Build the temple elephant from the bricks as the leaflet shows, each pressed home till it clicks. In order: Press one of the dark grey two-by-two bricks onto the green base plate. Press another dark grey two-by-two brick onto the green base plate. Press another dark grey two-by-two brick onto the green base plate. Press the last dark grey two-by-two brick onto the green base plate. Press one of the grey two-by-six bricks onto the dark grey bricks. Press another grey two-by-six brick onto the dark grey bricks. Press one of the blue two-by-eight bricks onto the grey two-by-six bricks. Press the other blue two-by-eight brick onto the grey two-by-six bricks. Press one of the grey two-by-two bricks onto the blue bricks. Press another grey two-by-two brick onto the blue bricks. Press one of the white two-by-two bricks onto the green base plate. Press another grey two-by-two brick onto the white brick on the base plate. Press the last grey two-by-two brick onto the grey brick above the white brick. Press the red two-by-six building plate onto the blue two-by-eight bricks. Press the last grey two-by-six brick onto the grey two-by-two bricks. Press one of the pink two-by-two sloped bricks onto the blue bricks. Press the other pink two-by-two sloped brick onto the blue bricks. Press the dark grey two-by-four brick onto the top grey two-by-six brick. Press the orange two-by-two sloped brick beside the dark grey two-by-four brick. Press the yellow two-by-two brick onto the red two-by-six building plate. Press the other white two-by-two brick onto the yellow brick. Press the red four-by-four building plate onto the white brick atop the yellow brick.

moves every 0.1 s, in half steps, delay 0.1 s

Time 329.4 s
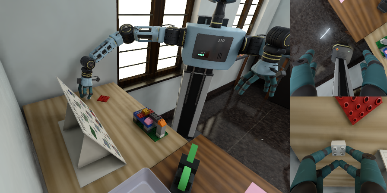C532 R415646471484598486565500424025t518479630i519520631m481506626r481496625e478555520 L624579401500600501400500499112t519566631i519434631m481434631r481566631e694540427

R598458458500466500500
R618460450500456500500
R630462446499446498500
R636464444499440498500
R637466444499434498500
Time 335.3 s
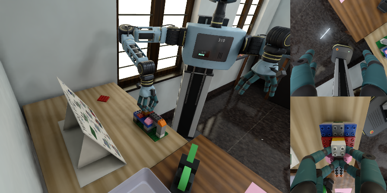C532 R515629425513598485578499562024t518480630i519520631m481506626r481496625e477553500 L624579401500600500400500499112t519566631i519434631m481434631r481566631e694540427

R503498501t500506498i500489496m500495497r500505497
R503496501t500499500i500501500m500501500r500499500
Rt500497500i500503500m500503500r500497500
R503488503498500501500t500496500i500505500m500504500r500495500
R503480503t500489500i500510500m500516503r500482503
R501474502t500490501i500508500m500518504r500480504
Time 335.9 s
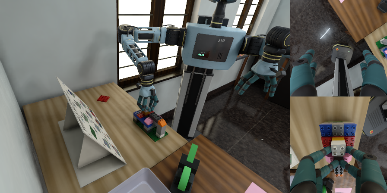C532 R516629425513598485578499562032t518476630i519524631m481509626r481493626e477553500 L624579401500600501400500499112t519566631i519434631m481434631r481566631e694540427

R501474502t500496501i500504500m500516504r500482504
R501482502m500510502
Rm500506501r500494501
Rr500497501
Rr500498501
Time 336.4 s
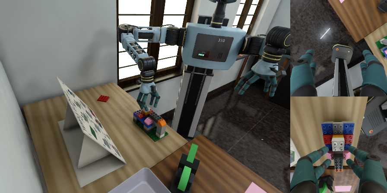C532 R516624425513598484578499562045t518469631i519530631m481528630r481472630e477552501 L624579401500600501400500499112t519566631i519434631m481434631r481566631e694540427

hold
Rr500499500
Rt500495502i500505502m500506502r500494502
Rt500484503i500517503m500518503r500483503
Rt500473502i500527502m500529502r500472502
Rt501473499i500529499m500530499r500471499
Rt501480497i500522497m500522497r500478497
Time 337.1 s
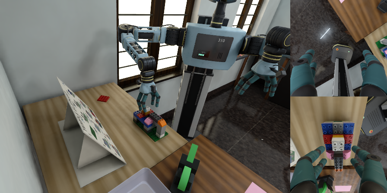C532 R516624425513598484578499562065t518459634i519540633m481540633r481460634e477552501 L624579401500600501400500499112t519566631i519434631m481434631r481566631e694540427

Rr500488497
hold
hold
R485500513500502500500t500506500i500494500m500494500r500505500
R463504529503508501500t500512500i500488500m500488500r500512500
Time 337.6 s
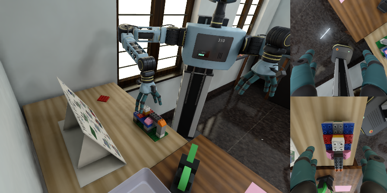C532 R516624425513598484578499562112t519434631i519566631m481566631r481434631e477552501 L624579401500600501400500499112t519566631i519434631m481434631r481566631e694540427

R435512552503516503500i500488500m500488500
R409518571506524505500t500510499i500489499m500489499r500510499
R391522585506532505500t500510500i500489500m500489500r500510500
R380524593508540506500t500511496i500489495m500488495r500511498e516508604
R377526596510546505500t500512489i500488489m500487489r500511492
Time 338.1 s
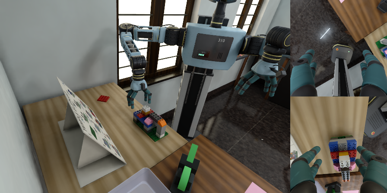C532 R501627436510598485586499551084t519450631i519550631m481550631r481449631e477553516 L624579401500600501400500499112t519566631i519434631m481434631r481566631e694540427

R375526596513550507500t500514485i500486485m500487487r500512487
R375526596514552506500t500505492i500494492m500494492r500506491
R375528596514552504500t500505494i500494493m500495493r500505492e519500555
R375528596512550505500t500501498i500499498m500498497r500504495e517502541
R375530596511548503500t500505498i500494498m500494499r500507499e514502531
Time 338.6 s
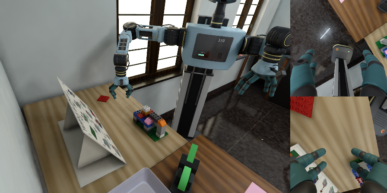C532 R473633458503600491599499517053t519465618i519535619m481535619r481463620e482554534 L624579401500600501400500499112t519566631i519434631m481434631r481566631e694540427

R377530594511544503500t500501499i500498498m500498498r500504497e507500515
R384532589511538501500t500504499i500493498m500494498r500506499e504504505
R405534572509528501500t500499500i500501500m500502500r500498500
R431534553505518503500t500499500i500502500m500501500r500499499
R461532529503510503500i500503500m500502500
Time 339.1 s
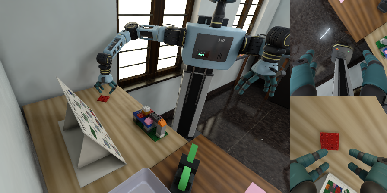C532 R449640476501600498599499487044t519469616i519529616m481530616r481470617e484554538 L624579401500600501400500499112t519566631i519434631m481434631r481566631e694540427

R483528514m500501499
R497518505r500500499
hold
hold
hold
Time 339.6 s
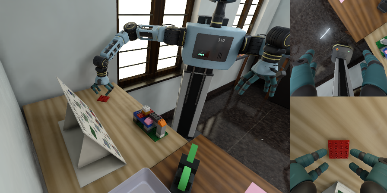C532 R442646482500600500598500481048t519468616i519532616m481532616r481468616e483555536 L624579401500600501400500499112t519566631i519434631m481434631r481566631e694540427

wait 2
R502514499
R502530499
R503542501
R501544502
R501536502
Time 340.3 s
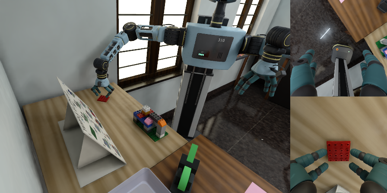C532 R442651482500600500598500481048t519468616i519532616m481532615r481468616e482555533 L624579401500600500400500499112t519566631i519434631m481434631r481566631e694540427

R501526502
hold
hold
hold
hold
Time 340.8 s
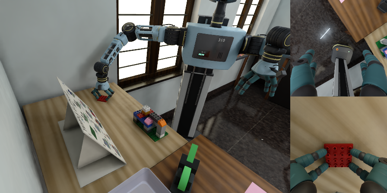C532 R442655481500600499598500481048t519468616i519532616m481531615r481468616e481555530 L624579401500600500400500499112t519566631i519434631m481434631r481566631e694540427

Rt500504499i500494498m500494498r500507498
hold
hold
Rt499504499
Rr500506499
Ri500494498
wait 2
R503486501
R504466501
R520452490500494500500t500503499i500494498m500495499r500505498
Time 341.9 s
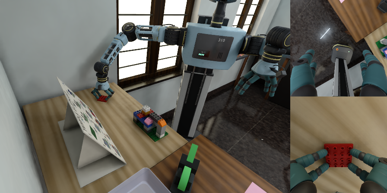C532 R442655482500600500598500481046t518469615i519532615m481529614r481469615e481555530 L624579401500600501400500499112t519566631i519434631m481434631r481566631e694540427

R540446475500490500500t500503498m500494497r500506497
R565446454500482500500i500496498m500493497r500507497
R557462461502484499500t500502499m500492497r500508497
R534480476t500502500i500497499m500491497
Rt500502499i500497499m500490496r500510496
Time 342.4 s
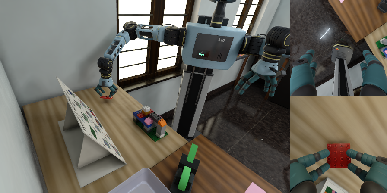C532 R450646476500600500599500488033t518474613i519524612m481529614r481471615e482553535 L624579401500600500400500499112t519566631i519434631m481434631r481566631e694540427

Rt500502499i500497499
Rt500502499i500497499m500489495r500511495
Ri500497499m500488495r500512495
Rt500502499i500497498m500487494r500513494
Ri500497499m500486494r500514494
Rt500502499i500497499r500515493
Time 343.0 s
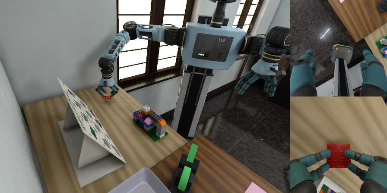C532 R452644474500600501600500491024t518478612i519518610m481529614r481471615e482553535 L624579401500600501400500499112t519566631i519434631m481434631r481566631e694540427

R503506501t500501500i500499500
R503514501t500500501i500501500m500487494r500513494
R503524501t500498501i500502501m500488495r500512495
R501528502t500499498i500505499m500493495r500508494
R501530502m500492494r500509493
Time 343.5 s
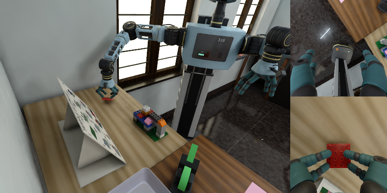C532 R452647474500600501600500491023t518478612i519517610m481529614r481471615e482553533 L624579401500600501400500499112t519566631i519434631m481434631r481566631e694540427

R501528502m500491493r500510492
R501526502t500500499m500489493r500511492
R503522501i500501500m500488492r500512491
R503516501m500487491r500513490
R503510501m500486490r500514489
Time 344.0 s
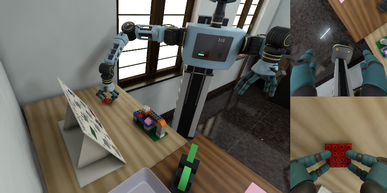C532 R452654474500600501600500491027t518478609i519522609m481529613r481471613e480554530 L624579401500600501400500499112t519566631i519434631m481434631r481566631e694540427

Rm500485489r500515488
Rm500484488r500516487
Rm500483486r500517486
Rm500482485r500518485
Rm500481484r500519483
Rt500494503i500506503m500485488r500515487
Rt500488508i500512508m500489496r500511495
Rr500511496
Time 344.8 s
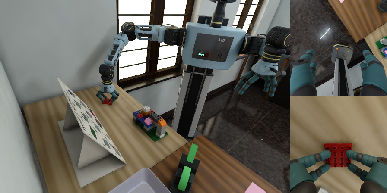C532 R452655474500600501600500491030t518477610i519523610m481529613r481471613e480554529 L624579401500600501400500499112t519566631i519434631m481434631r481566631e694540427

Rt500494504m500490497r500510497
Rm500491498r500509498
Rr500508499
Rm500492499
Rm500493499r500507499
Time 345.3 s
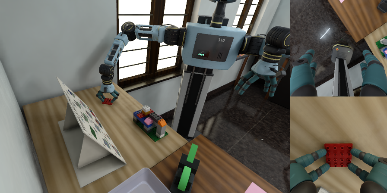C532 R452655474500600501600500491051t519467617i519533617m481529614r481471614e480554529 L624579401500600501400500499112t519566631i519434631m481434631r481566631e694540427

R501496502m500494500r500506500
R501492502m500495500r500505500
R503488501m500496500r500504500
R503486501m500497500r500503500
R503484501m500498500r500502500
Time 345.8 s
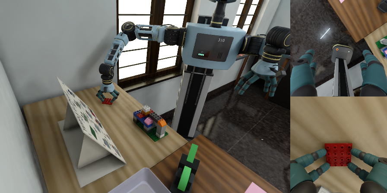C532 R452654474500600501600500491051t519466617i519533617m481529616r481471616e480554529 L624579401500600501400500499112t519566631i519434631m481434631r481566631e694540427

R503486501m500499500r500501500
R503488501m500499500r500500499
Rm500501500r500499500
Rm500502500r500498500
Rm500504501r500497501
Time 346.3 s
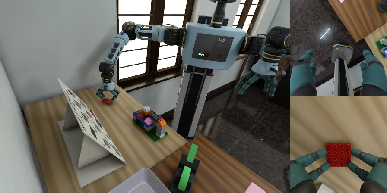C532 R452651474500600501600500491051t519466617i519533617m481529616r481471616e481553531 L624579401500600501400500499112t519566631i519434631m481434631r481566631e694540427

Rr500496501
Rm500503501
Rm500502500
hold
Rt500501500i500499500r500501500
R501504502t500503499i500495499m500496499r500504499
R501512502498498501500t500501500i500499500m500499500r500500499
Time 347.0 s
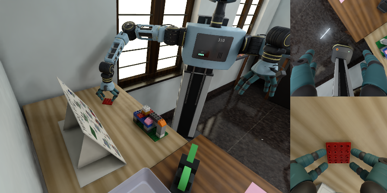C532 R452651474500600501600500491051t519467617i519533617m481533617r481467617e481553531 L624579401500600501400500499112t519566631i519434631m481434631r481566631e694540427

R501520502t500502499i500496499m500496499r500503499
R501520502t500500499i500501499m500500499r500499499
R501516502
R503512501
Rm500501500
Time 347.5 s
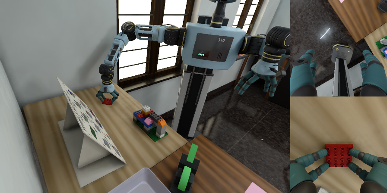C532 R452655474500600500600500492046t519469616i519531616m481531616r481469616e480553529 L624579401500600501400500499112t519566631i519434631m481434631r481566631e694540427

Rm500502500
Ri500502501
Rm500503501
hold
Ri500496496m500496496
Rt500502499i500497499m500497499r500503499
Rt500504499i500495499m500495499r500507498
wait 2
Rt500505498i500495499m500495499r500508497
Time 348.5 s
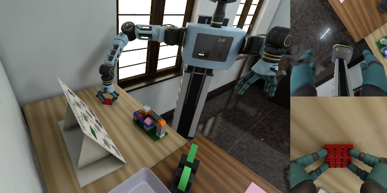C532 R452656474500600500600500491044t518469615i519529613m481529614r481469615e480554528 L624579401500600501400500499112t519566631i519434631m481434631r481566631e694540427

R503500501t500506498i500494499m500494499r500509497
hold
R503500501
Rt500505498i500492497m500492497r500507497
Rr500508497
Rt500506498i500490496m500490496r500509497
Rt500506498r500510496
Rt500507497i500489495m500489495r500511495
Ri500488495m500488495r500512495
Rt500508497i500487494m500487494r500513495
R501496502
R501480502t500509496i500485493m500485493r500514494
R504460499r500515493
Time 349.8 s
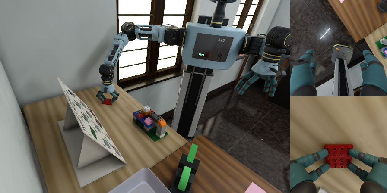C532 R452655474500600500600500492041t519471614i519529614m481529614r481471614e480553528 L624579401500600501400500499112t519566631i519434631m481434631r481566631e694540427

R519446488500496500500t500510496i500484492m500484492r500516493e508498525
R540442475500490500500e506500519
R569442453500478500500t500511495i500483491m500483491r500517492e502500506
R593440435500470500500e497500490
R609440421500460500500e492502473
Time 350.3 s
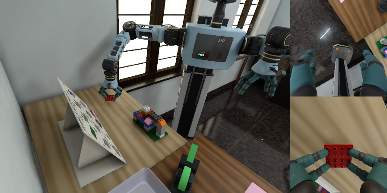C532 R458645470500600500600500497041t519471614i519529614m481529614r481471614e481553533 L624579401500600500400500499112t519566631i519434631m481434631r481566631e694540427

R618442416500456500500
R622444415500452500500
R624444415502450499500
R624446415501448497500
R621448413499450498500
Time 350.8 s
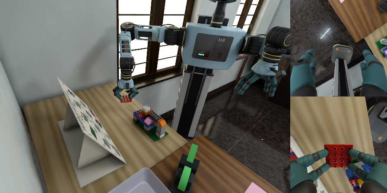C532 R485631449499600500594501534041t519471614i519529614m481529614r481471614e479553524 L624579401500600501400500499112t519566631i519434631m481434631r481566631e694540427

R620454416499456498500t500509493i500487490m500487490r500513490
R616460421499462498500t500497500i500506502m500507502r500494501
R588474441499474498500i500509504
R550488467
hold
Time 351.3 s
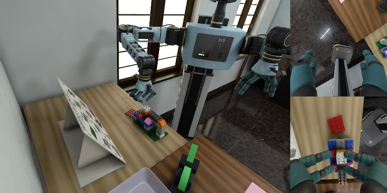C532 R508623432499600500580500560024t519479609i519519608m481519608r481481608e477552501 L624579401500600501400500499112t519566631i519434631m481434631r481566631e694540427

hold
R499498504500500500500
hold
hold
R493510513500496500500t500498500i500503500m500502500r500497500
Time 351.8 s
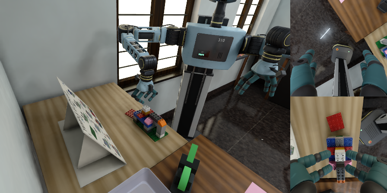C532 R509623431500600501580500560028t519478609i519522609m481522609r481479609e477552499 L624579401500600500400500499112t519566631i519434631m481434631r481566631e694540427

R481522527500492500500t500490506i500510506m500510506r500489506
R467542548500482500500r500490506
R455558563500474500500i500508505
R447570571500466500500
R449574571498466501500i500502501
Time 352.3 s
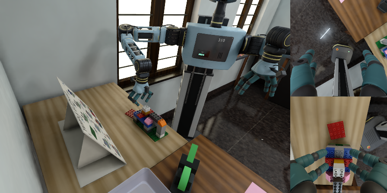C532 R504629438500600501574500567045t519469615i519530614m481530614r481469615e477553506 L624579401500600501400500499112t519566631i519434631m481434631r481566631e694540427

R461568554498472501500m500501501
R474558538500482500500
R487544519500490500500
R496532508
R501518502
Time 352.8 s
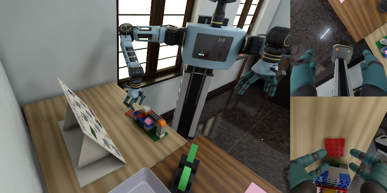C532 R496645449500600500560500580047t519468615i519532615m481532616r481469615e477554514 L624579401500600501400500499112t519566631i519434631m481434631r481566631e694540427

R503506501
hold
hold
hold
R497484497
R491472492
